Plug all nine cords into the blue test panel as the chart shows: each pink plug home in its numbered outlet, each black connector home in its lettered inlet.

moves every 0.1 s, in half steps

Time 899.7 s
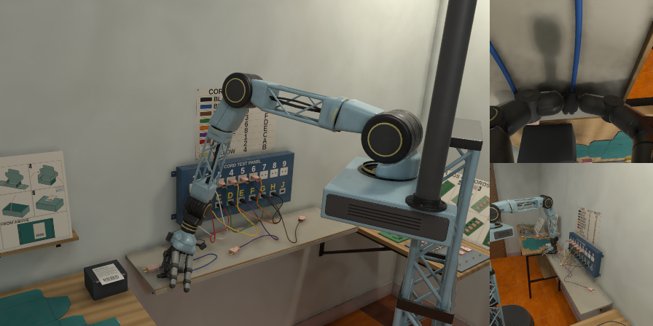C517 R440722607464590475545493411015t500480658i530620661m500517660r470624657e502550614

Rt500502498i500504496m500495497r500499501
Rt500507495i500501499m500487492r500495504
Rt500512492i500497502m500479487r500493506
Rt500513492i500494504m500478486r500493506
Rt500515492i500494505m500477486r500492506
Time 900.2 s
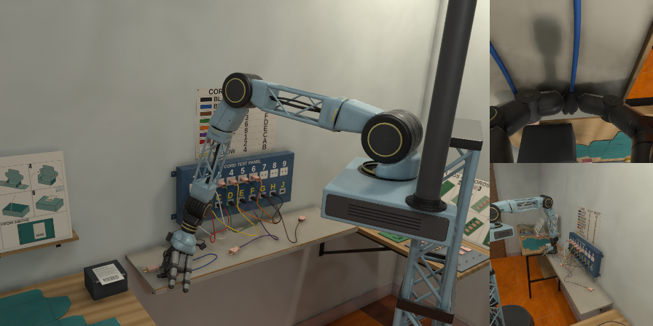C517 R440722607463590475545493411014t500480658i530613667m500517660r470619662e502550614

Ri500497502r500492506
Ri500499501r500492506
Rr500492505
Ri500497502r500492505
Ri500498501r500495503
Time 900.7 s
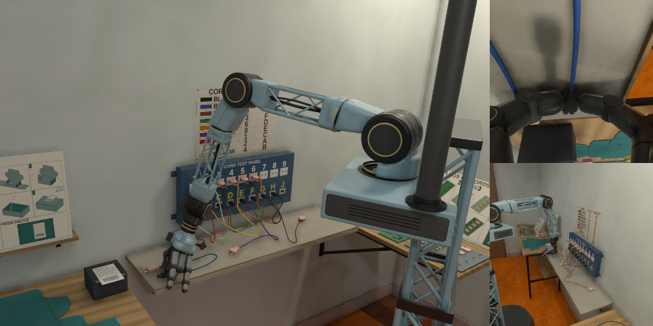C517 R440722607463590475545493411014t500480659i530609670m500517660r470606671e502550614

R500496500r500495503
R501478503i500498501r500495502
R502460505t500515491i500496502r500496502
R503454506
R504460505i500496502r500496502
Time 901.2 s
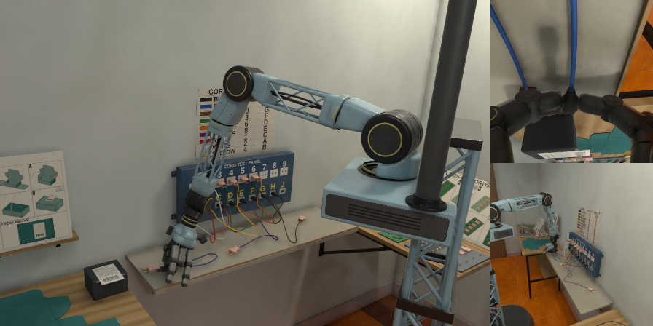C517 R440715608463590475545493411014t500480659i530604672m500517660r470601674e502543613

R503478504i500496502
hold
R500500500i500496502r500498501
hold
R503498499499500502500i500497501r500498500
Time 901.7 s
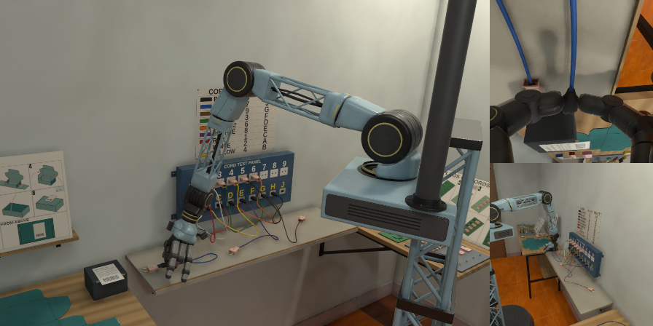C517 R440712608463590475545493411014t500480659i530599675m500517660r470596676e503540612

R510490499496502511500e532500545
R515480502493504521500i500497501r500499500e550498567
R520472502490504526500e548496558
R521468500489504533500e544500552
R522468498487504536500e549508557
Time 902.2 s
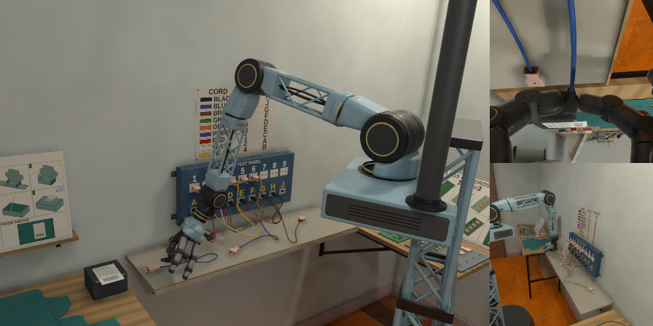C517 R444706608447579471543496410014t500480659i530596676m500517660r470595676e513539625

R522466501487506536500
R524466502486506538500
R524464502488504539500
R525460500488504539500
R527456501486504538500
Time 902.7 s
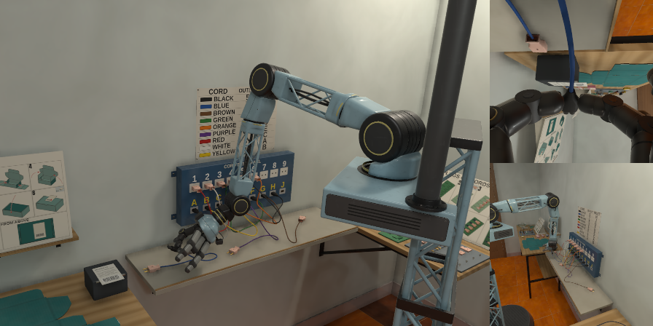C517 R449696608423554467540500408014t500480659i530596676m500517660r470595676e526545639

R529450502485504540500
R529442502485504540500
R532432504486504538500e569530549
R534422505486502538500
R536414506487502536500
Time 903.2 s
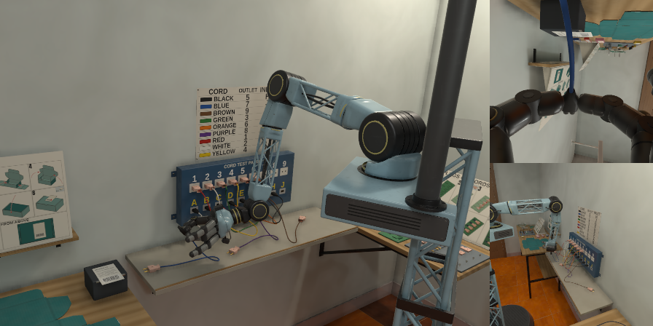C517 R456681609409525466535501406014t500480659i530596676m500517660r470595676e543551651

R533410507486500533500
R527406508488500530500
R522404510490500526500
R516402509490498522500e543464513
R507402508492498518500
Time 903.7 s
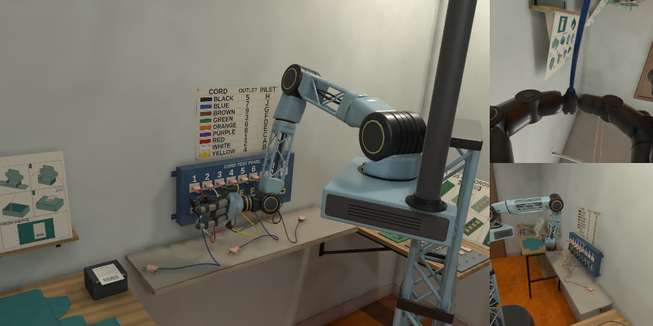C517 R463653611406496466534501406014t500480659i530596676m500517660r470595676e555544656

R499400511494500515500
R490400510496500511500
R485400510497500510500
R484400509498500508500
R483402511499500506500
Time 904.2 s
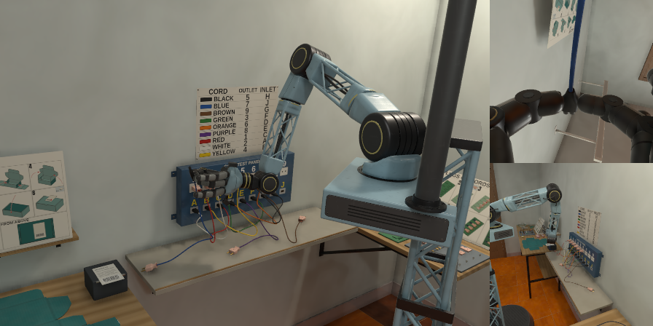C517 R461626615406486467533501406014t500480659i530596676m500517660r470595676e561525653

R483404511497500505500
R483402511497500505500e522430478
R484402509499500506500e524430477
R487402511499502506500
R490402510499504506500
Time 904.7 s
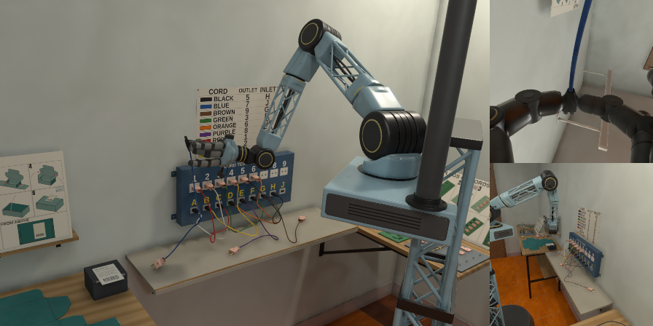C517 R456599618407482468532500405014t500480659i530596676m500517660r470595676e566505646

R493400508
R498400508498504504500
R502400508498506504500
R505400507499508502500
R509400505501508503500e541422438
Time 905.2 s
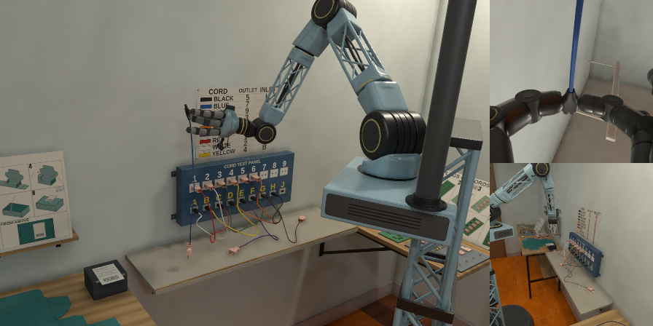C517 R456572621406480473527500404014t500480659i530596676m500517660r470595676e574483632

R511400504501508503500e543426435
R512402507500508500500e540426428
R511402506500508500500e537428420
R510408503499506502500
R510418503499506502500
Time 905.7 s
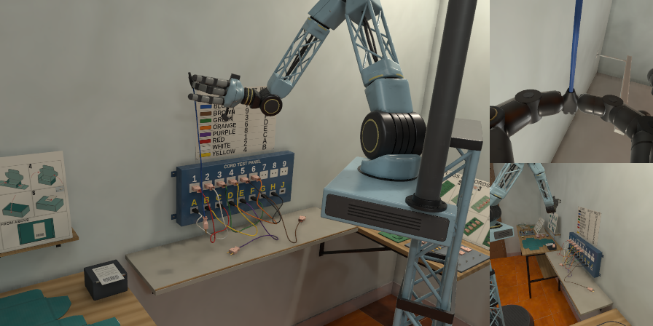C517 R458546622404480480521500402014t500480659i530596676m500517660r470595676e585463611

R508434507500506500500
R505450503502504501500
R504468502t500515490i500499500m500478487
R502488501499502502500
hold
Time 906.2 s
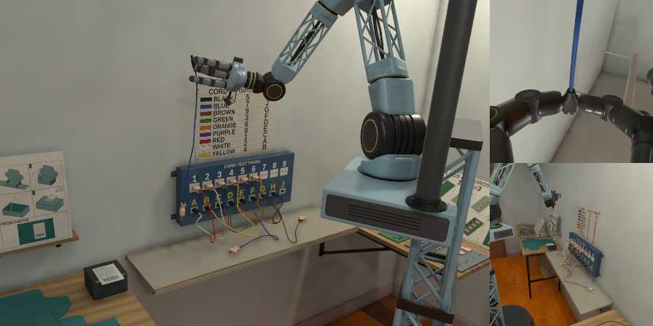C517 R460534623404479483517501402014t500480659i530595676m500517660r470595676e588456600

R500500500
hold
hold
hold
hold
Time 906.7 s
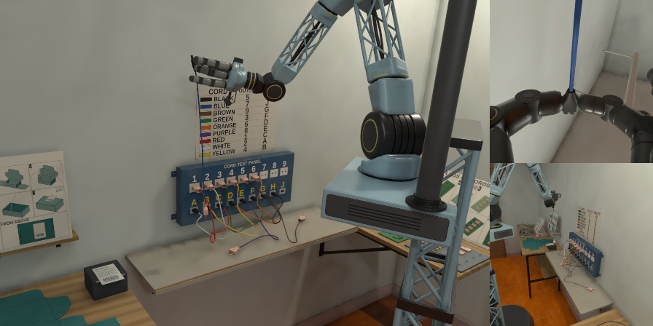C517 R460534623404479483517500401014t500480659i530594676m500517660r470595676e588456600

hold
hold
hold
hold
hold
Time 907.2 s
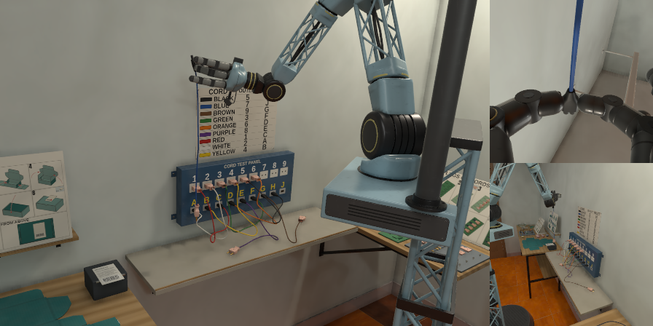C517 R460534623404479483517500401014t500480659i530594676m500517660r470595676e588456600

hold
hold
hold
hold
hold
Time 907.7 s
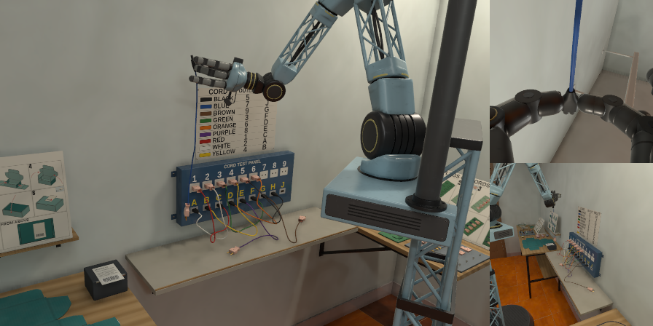C517 R460534623404479483517500401014t500480659i530594676m500517660r470595676e588456600

hold
hold
hold
hold
hold
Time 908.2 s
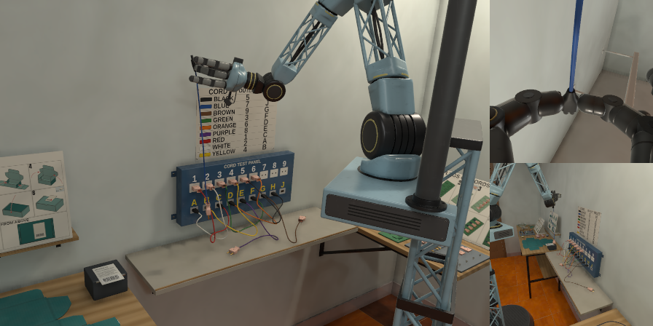C517 R460534623404479483517500401014t500480659i530594676m500517660r470595676e588456600

hold
hold
hold
hold
hold
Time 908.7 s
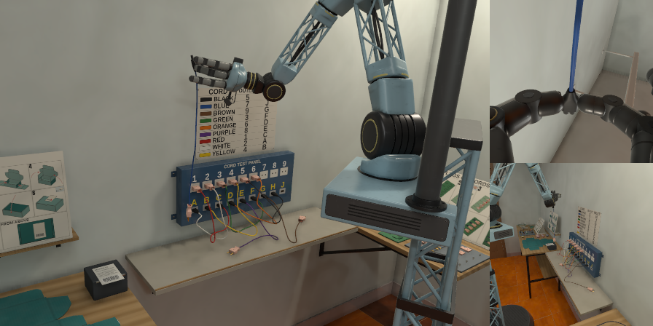C517 R460534623404479483517500401014t500480659i530594676m500517660r470595676e588456600

hold
hold
hold
hold
hold
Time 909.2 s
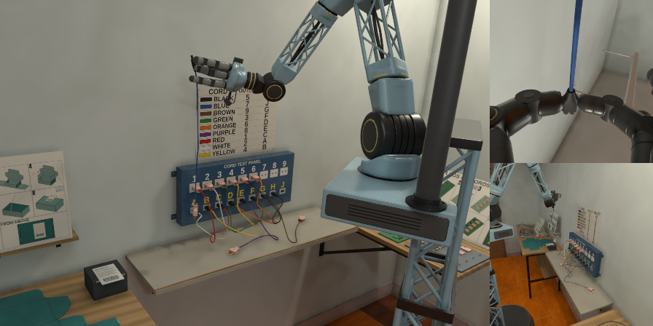C517 R460534623404479483517500401014t500480659i530594676m500517660r470595676e588456600

hold
hold
hold
hold
hold
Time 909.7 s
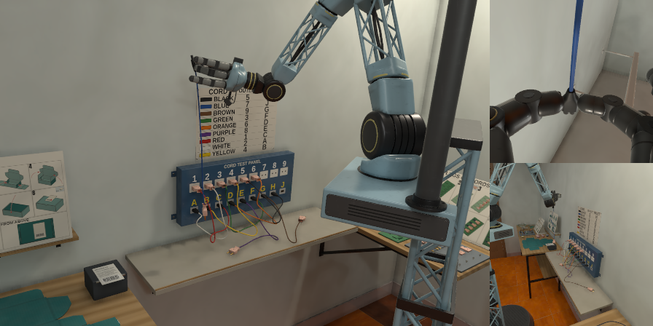C517 R460534623404479483517500401014t500480659i530594676m500517660r470595676e588456600

hold
hold
hold
hold
hold
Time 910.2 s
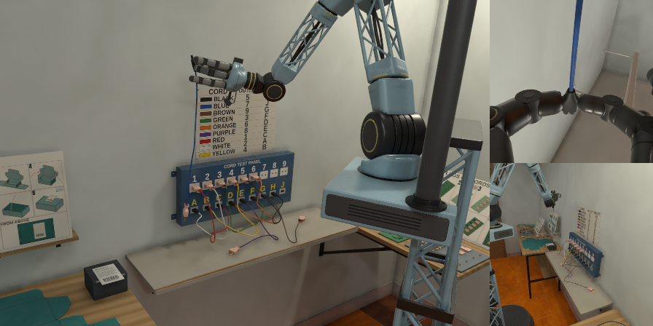C517 R460534623404479483517500401014t500480659i530594676m500517660r470595676e588456600

hold
hold
hold
R511500506
R520498513t500516489m500478488
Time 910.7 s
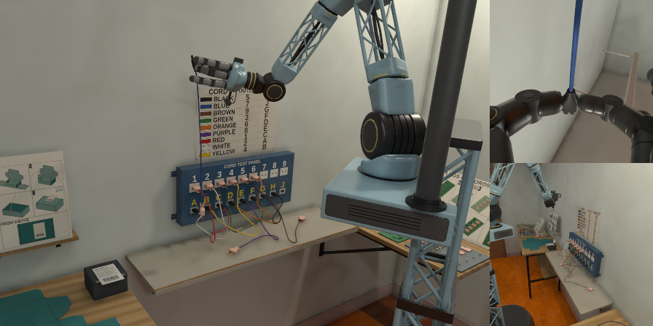C517 R460534624404479483517500401014t500480659i530594676m500517660r470595676e588456600

R531498519500502500500
R536496522
R539496524500502500500
R544498529
R554498534500502500500
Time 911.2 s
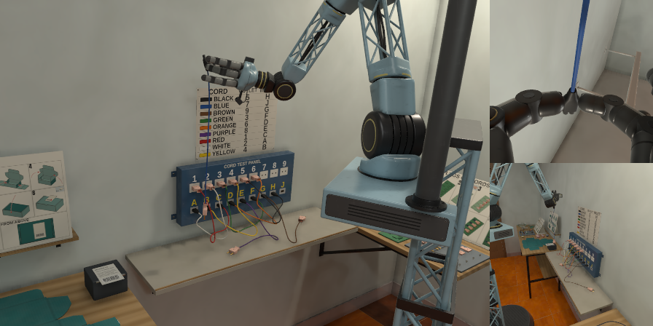C517 R470533630403479485515500401014t500481658i530595676m500518661r470595676e592454598

R565496540500504500500
R573496545500504500500
R578496550500504500500t500514491m500476486e535496499
R581498556500506500500
R587496557500506500500
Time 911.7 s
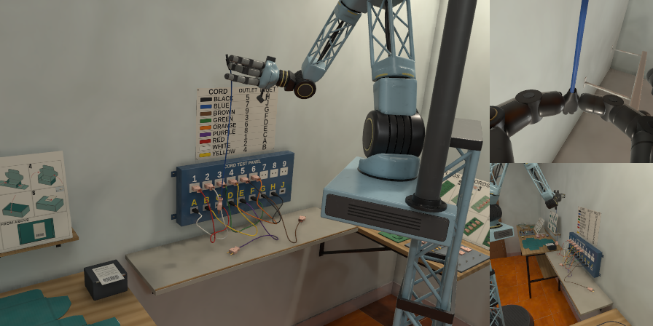C517 R491532643403480489511500401014t500481658i530595676m500518662r470595676e601453596

R586498555500506500500
R585498556502508501500
R586500559500510500500
R586500559500510500500
R585500556501510503500
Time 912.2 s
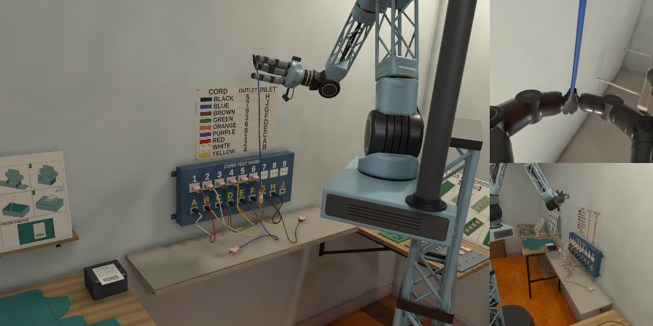C517 R514532658402480497503500400014t500481658i530595676m500518662r470595676e608453595

R584502558499510502500e536508513
R583504560500512500500
R585504561500514500500
R582506559500514500500
R581508561500514500500
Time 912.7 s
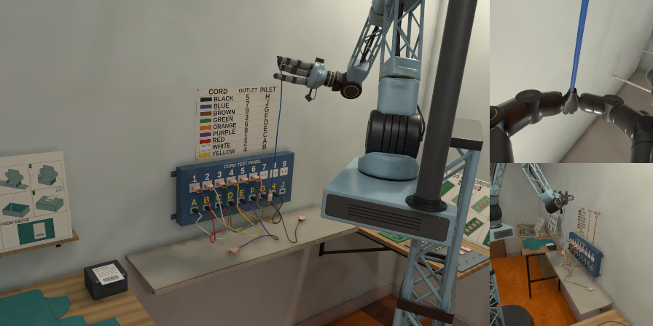C517 R535533672402480507493500400014t500481658i530595676m500518662r470595676e616455598

R582508562502514501500
R582510562500516500500m500476485
R580512562500518500500e535516519
R576514560499518502500
R579514564499518502500
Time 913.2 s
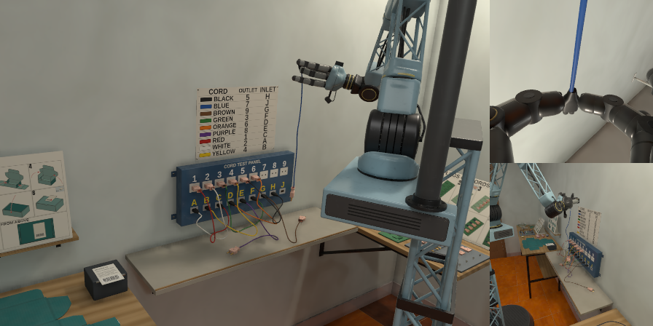C517 R558536689404480521479501402014t500481658i530595676m500518662r470595676e625459604

R578516566500518500500
R576518565500518500500
R574522564500520500500
R571532562500520500500
R564542558500518500500e534532533
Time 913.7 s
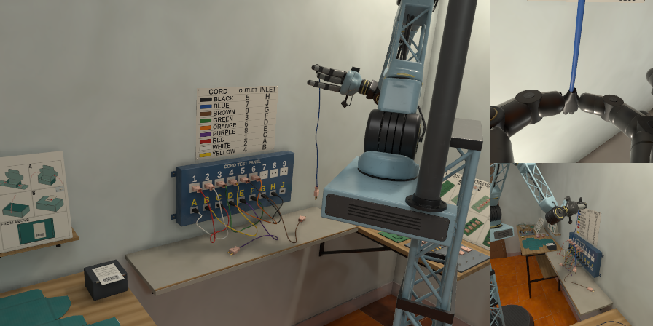C517 R581543709409480537462500408014t500481658i530595676m500518662r470595676e632465611

R556548556500518500500
R551554549498516499500
R543562542498514499500t500513492m500475484
R534568537499512497500
R527574533497512496500
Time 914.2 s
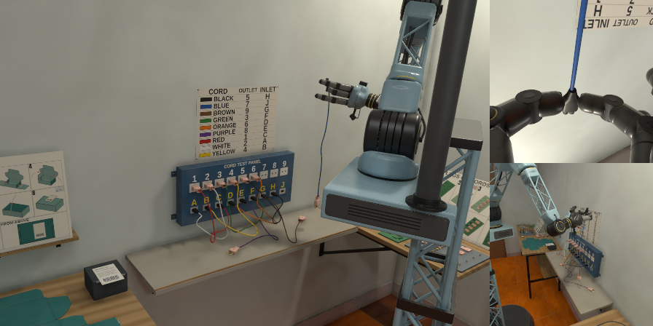C517 R594558722415481549450501413014t500480658i530595676m500517662r470595676e640476622

R521582528496512495500
R512590520496510495500e519548540
R502596513495508493500e517550539
R496598507493506492500
R488598500491506491500
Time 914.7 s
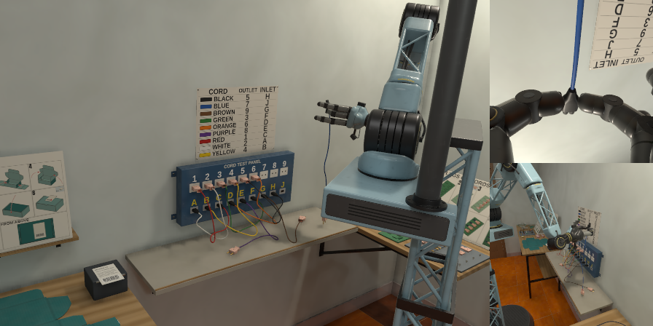C517 R597583727418488556444500417014t500480658i530595676m500517662r470595676e644490633

R482598495491506488500
R479598493489506487500
R475598491487504486500
R475596491488504484500e487532527
R475590488488506484500e487528523
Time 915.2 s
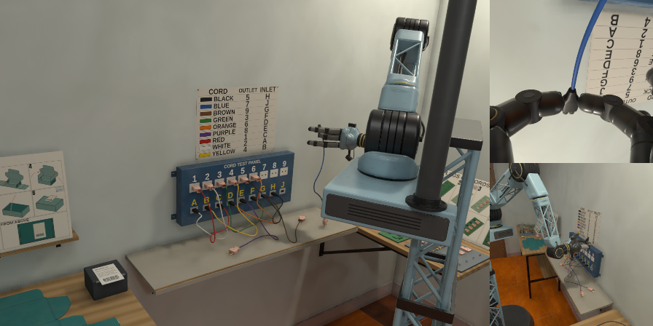C517 R591611726420502560440499420014t500480658i530595676m500517662r470595676e641500643

R477584487488506484500
R477574487488504484500
R476568489488504484500
R480558491489504487500
R482548490491504491500
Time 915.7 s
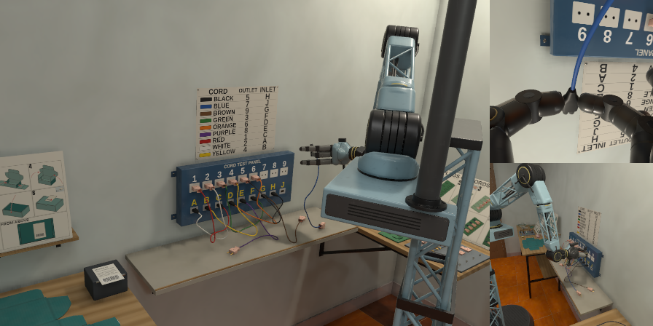C517 R585631723423518562437499422014t500480658i530595676m500517662r470595676e636506648

R486540492493504492500
R488534493493502492500
R491526495495502493500
R495520497496502495500e498504504
R496510498
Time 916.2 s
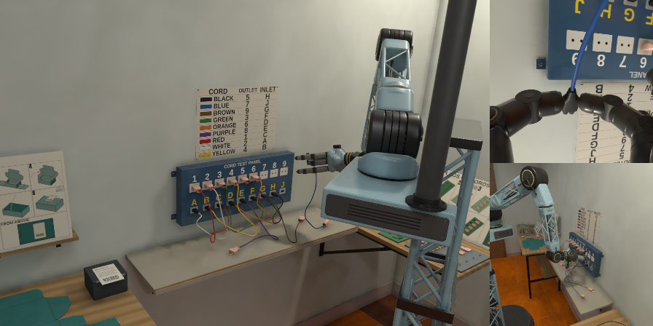C517 R582640721426526562435499424014t500480658i530595676m500517662r470595676e632509650

Rm500475483
hold
hold
hold
hold
